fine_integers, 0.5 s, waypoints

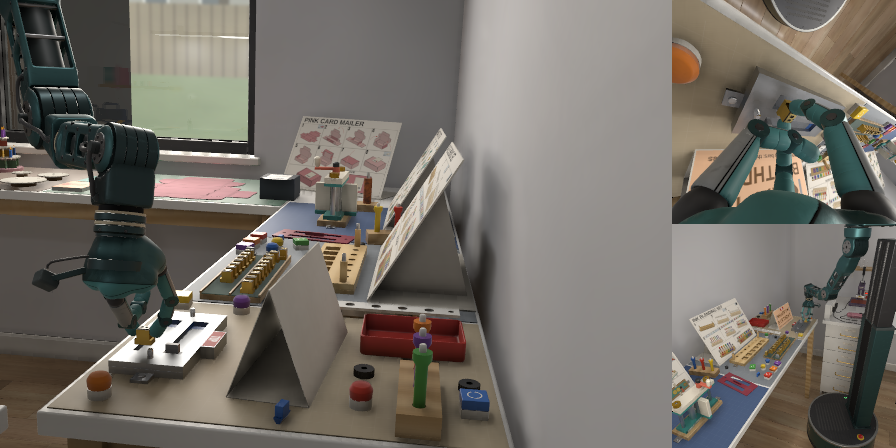R 268 -380 47, 16 38 -91, 34 84 42, 25, tips 0 29 107, 14 8 155, -15 9 155. Base. Camera 282 -1251 372, 27 94 -20, 96 -27 4
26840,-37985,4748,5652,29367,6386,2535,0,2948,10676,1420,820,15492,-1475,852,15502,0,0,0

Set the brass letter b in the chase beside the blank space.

26811,-38126,4383,5833,29416,6188,1069,0,2974,10607,-67,-73,14704,-7,-30,14718,2,0,0
